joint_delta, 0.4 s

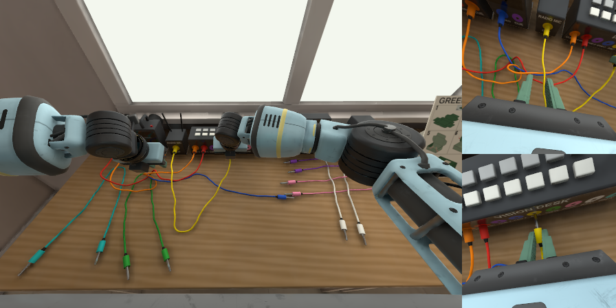R joints 111 8 -98 75 64 -72 73, 623 2 58, 42 0 -91, 1 -100 0, 13. L joints 132 52 -112 122 69 -69 75, 513 232 127, 43 0 -90, 1 -100 0, 26. Torso joints 416. Base. Head 0 46. Camera 190 0 504, 70 0 -72, 0 -100 0

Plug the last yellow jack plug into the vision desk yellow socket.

R498495502483501505488487 B500500500
